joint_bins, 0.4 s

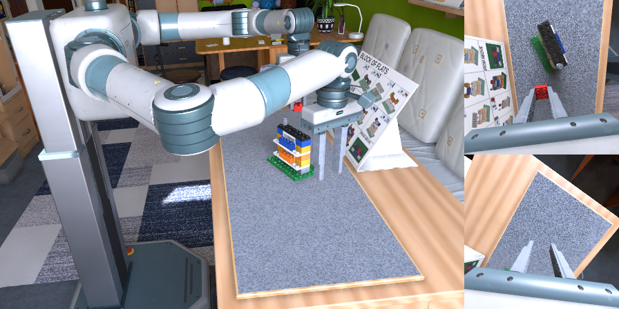R joints 84 60 -79 95 -92 96 -80, 611 -436 162, 0 0 -100, -91 -40 0, 43. L joints 87 10 -81 83 -94 98 -12, 631 -28 172, 0 0 -100, -100 -8 0, 30. Torso joints 711. Base. Camera 359 -1202 630, 4 88 -47, 100 -8 -6

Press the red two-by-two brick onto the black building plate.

128 128 128 128 128 128 128 86 134 88 129 99 129 129 185 41 128 128 128 128
